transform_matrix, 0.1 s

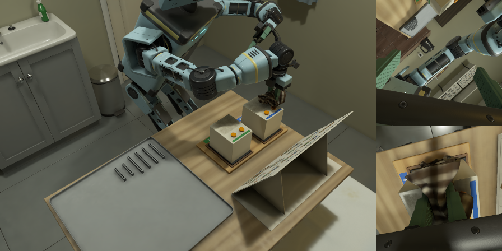R 587 -122 164, 0 0 -100, 94 -35 0, 19. L 417 91 255, -4 -98 -20, 55 -19 81, 110. Base. Camera 840 -1193 1029, -38 61 -69, 87 50 -4
right matrix: 0.354 0.935 0.001 0.587 0.935 -0.354 -0.001 -0.122 -0.001 0.001 -1.000 0.164; gripper: 0.019
left matrix: 0.833 0.552 -0.038 0.417 0.081 -0.189 -0.979 0.091 -0.547 0.812 -0.202 0.255; gripper: 0.110
base: 0.000 0.000 0.000

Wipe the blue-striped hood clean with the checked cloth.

right matrix: 0.358 0.934 0.002 0.588 0.934 -0.358 0.000 -0.123 0.000 0.002 -1.000 0.160; gripper: 0.011
left matrix: 0.833 0.551 -0.038 0.417 0.081 -0.189 -0.979 0.090 -0.547 0.813 -0.202 0.255
